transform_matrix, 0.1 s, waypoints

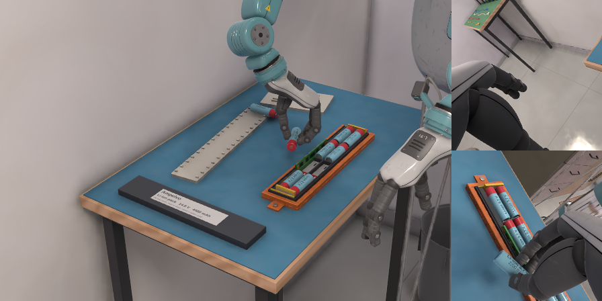R 142 -404 59, 7 -8 -99, -66 75 -10, 12, tips 15 33 124, 21 60 125, 4 59 126. L 282 -25 134, 0 0 -100, -100 0 0, 96, tips 15 12 123, 21 -106 124, 4 -106 125. Base. Camera 957 497 736, -50 -70 -51, -80 60 -3
right matrix: -0.752 -0.656 0.067 0.142 -0.659 0.748 -0.079 -0.404 0.001 -0.103 -0.995 0.059; gripper: 0.012; thumb: 0.015 0.033 0.124; index: 0.021 0.060 0.125; middle: 0.004 0.059 0.126
left matrix: 0.000 -1.000 0.000 0.282 -1.000 0.000 0.000 -0.025 0.000 0.000 -1.000 0.134; gripper: 0.096; thumb: 0.015 0.012 0.123; index: 0.021 -0.106 0.124; middle: 0.004 -0.106 0.125
base: 0.000 0.000 0.000

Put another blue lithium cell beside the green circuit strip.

right matrix: -0.889 -0.454 0.056 0.147 -0.457 0.883 -0.109 -0.368 0.000 -0.123 -0.992 0.057; gripper: 0.000; thumb: 0.015 0.044 0.121; index: 0.021 0.055 0.123; middle: 0.004 0.054 0.124
base: 0.000 0.000 0.001
